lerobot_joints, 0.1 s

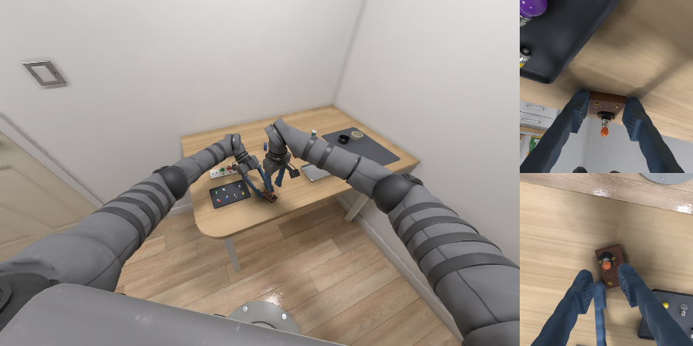R joints 71 8 -77 76 -150 117 154, 556 32 873, 1 0 -100, -79 61 0, 28. L joints 61 16 -65 39 -111 110 38, 579 78 800, -38 -61 -70, 85 -53 0, 39. Camera 99 14 1427, 68 12 -73, 17 -99 0
{"right_j1.pos": 70.8, "right_j2.pos": 7.6, "right_j3.pos": -76.7, "right_j4.pos": 76.3, "right_j5.pos": -150.4, "right_j6.pos": 116.6, "right_j7.pos": 154.3, "right_grip.pos": 22, "left_j1.pos": 61.4, "left_j2.pos": 16.0, "left_j3.pos": -65.2, "left_j4.pos": 39.3, "left_j5.pos": -110.5, "left_j6.pos": 110.1, "left_j7.pos": 37.9, "left_grip.pos": 32}

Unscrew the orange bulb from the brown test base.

{"right_j1.pos": 69.2, "right_j2.pos": 6.2, "right_j3.pos": -76.6, "right_j4.pos": 73.2, "right_j5.pos": -151.4, "right_j6.pos": 115.6, "right_j7.pos": 156.4, "right_grip.pos": 22, "left_j1.pos": 61.3, "left_j2.pos": 15.8, "left_j3.pos": -65.1, "left_j4.pos": 38.8, "left_j5.pos": -110.4, "left_j6.pos": 109.8, "left_j7.pos": 37.5, "left_grip.pos": 26}
